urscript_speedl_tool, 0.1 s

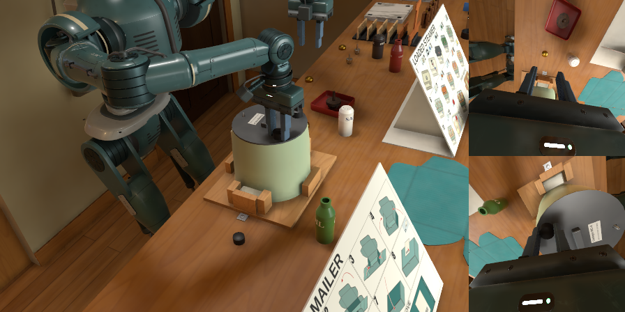R 46 572 844, 0 100 0, -74 0 67, 27. L 163 506 1182, 0 100 1, 86 0 -51, 38. Base. Camera 761, -6 60 80, 100 10 0

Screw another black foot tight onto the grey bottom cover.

speedl(in_tool([0.000, 0.000, 0.000, 0.02, -0.04, -0.07]), a=5) # right
rq_move(255) # right
speedl(in_tool([0.000, 0.000, 0.000, 0.00, 0.00, 0.00]), a=5) # left
rq_move(166) # left
set_base([0.000, 0.000, 0.00])
